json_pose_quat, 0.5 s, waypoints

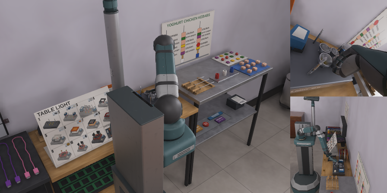R 411 535 74, 14 20 -97, 55 80 24, 10, tips 14 34 124, 23 59 125, 6 59 124. Base. Camera -483 -672 1033, 46 70 -54, 83 -56 -3
{"arm": {"position": [0.411, 0.535, 0.074], "rotation": [0.037, 0.295, 0.948, 0.116], "gripper": 0.010, "thumb": [0.014, 0.034, 0.124], "index": [0.023, 0.059, 0.125], "middle": [0.006, 0.059, 0.124]}, "base": [0.000, 0.000, 0.000]}

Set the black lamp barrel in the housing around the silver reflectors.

{"arm": {"position": [0.411, 0.535, 0.104], "gripper": 0.012, "thumb": [0.015, 0.033, 0.125], "index": [0.023, 0.060, 0.125], "middle": [0.006, 0.060, 0.125]}, "base": [0.000, 0.000, 0.001]}
